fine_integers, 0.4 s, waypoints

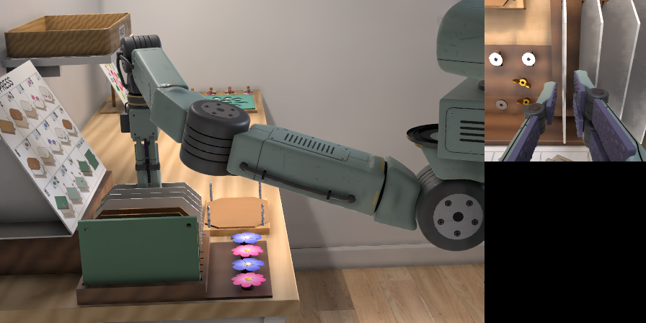R 832 -126 142, 0 0 -100, -46 89 0, 18. Base. Camera -13 1129 587, 44 -86 -27, -89 -45 -3
83203,-12584,14240,7428,-30506,20,1802,0,0,0

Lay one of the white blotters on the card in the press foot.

83203,-12584,13640,7422,-30515,33,5,16,5,0
